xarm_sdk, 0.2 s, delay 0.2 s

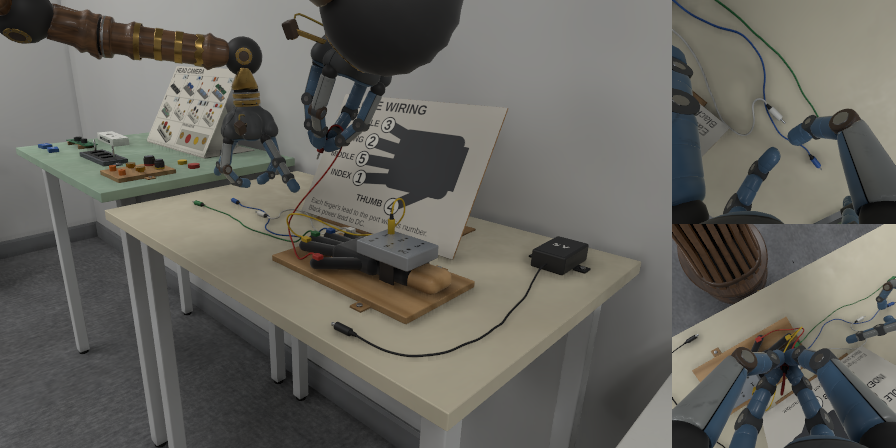R 657 -34 228, -22 29 -93, 95 30 -13, 5, tips 0 -11 178, 12 0 179, 0 14 179, -13 0 178. L 735 296 71, 0 -5 -100, -100 -3 0, 21, tips 0 20 162, 144 0 159, 0 -21 163, -145 0 158. Base. Camera 89 -667 373, 65 69 -33, 73 -69 0
right.set_servo_cartesian([657.4, -34.1, 228.4, -172.2, -19.9, 104.7])
right.set_gripper_position(23)
right.move_thumb(0.0, -11.2, 178.2)
right.move_index(12.1, 0.2, 179.1)
right.move_middle(-0.3, 13.7, 178.8)
right.move_ring(-12.9, 0.2, 178.1)
left.set_servo_cartesian([735.0, 295.6, 71.1, 179.9, -2.8, -88.0])
left.set_gripper_position(93)
left.move_thumb(0.0, 20.5, 162.4)
left.move_index(144.0, 0.0, 159.4)
left.move_middle(0.1, -20.6, 162.7)
left.move_ring(-145.4, 0.1, 158.0)
base.move(0.0, 0.0, 0.0)

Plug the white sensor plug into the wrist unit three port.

right.set_servo_cartesian([677.1, -105.0, 230.9, -177.3, -10.6, 120.1])
right.set_gripper_position(0)
right.move_thumb(0.0, 7.3, 166.7)
right.move_index(-16.9, 0.2, 159.1)
right.move_middle(0.7, -14.8, 159.3)
right.move_ring(13.7, 0.3, 159.6)
left.set_servo_cartesian([736.1, 295.9, 48.9, 180.2, -0.1, -88.7])
left.set_gripper_position(92)
left.move_thumb(0.0, 19.9, 162.4)
left.move_index(146.3, 0.0, 157.5)
left.move_middle(0.1, -20.7, 162.7)
left.move_ring(-145.1, 0.1, 158.2)
